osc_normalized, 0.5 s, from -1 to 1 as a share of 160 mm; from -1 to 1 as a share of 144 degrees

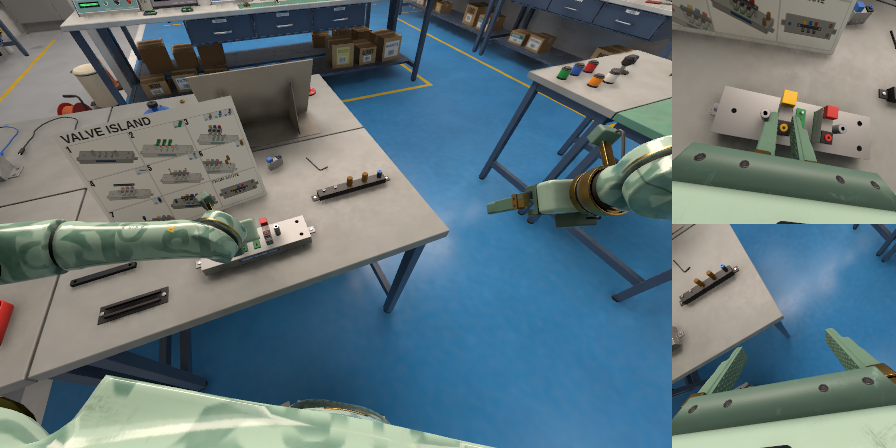R 511 -297 241, 54 12 -83, 20 -98 -1, 110. L 463 308 89, 54 30 -79, 49 -87 0, 17. Base. Camera 136 11 601, 61 9 -78, 15 -99 0

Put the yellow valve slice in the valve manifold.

[0.000, 0.000, 0.000, 0.000, 0.000, 0.000, -1.00, 0.002, 0.000, -0.125, 0.000, 0.000, 0.003, 0.99, 0.000, 0.000, 0.000]
